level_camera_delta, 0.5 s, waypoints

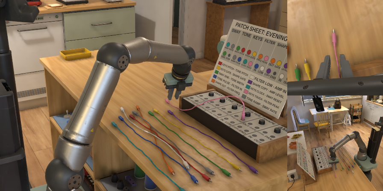R 123 622 1474, -14 91 40, 95 0 33, 21. Base. Camera 677, 0 39 92, 100 0 0

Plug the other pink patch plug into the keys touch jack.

R482537550500501500500 B500500500
